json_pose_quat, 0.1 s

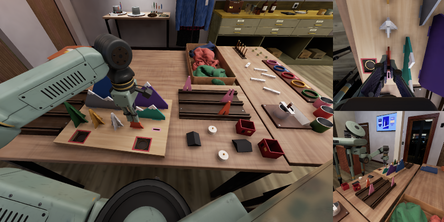R 563 -32 946, 0 0 -100, 86 -52 0, 5. Base. Camera 229 -31 1308, 63 -27 -73, -39 -92 0
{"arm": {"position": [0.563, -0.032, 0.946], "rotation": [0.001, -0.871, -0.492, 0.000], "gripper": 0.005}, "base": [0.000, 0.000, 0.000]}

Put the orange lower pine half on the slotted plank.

{"arm": {"gripper": 0.021}}
